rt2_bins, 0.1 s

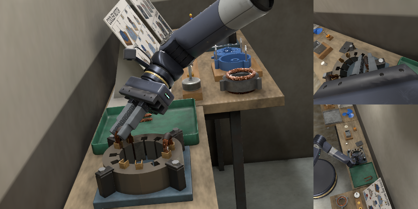R 658 136 94, 21 82 -54, 97 -24 1, 16. Camera 134 687 446, 56 -74 -37, -82 -56 -14

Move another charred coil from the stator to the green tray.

0 128 128 130 128 128 128 255
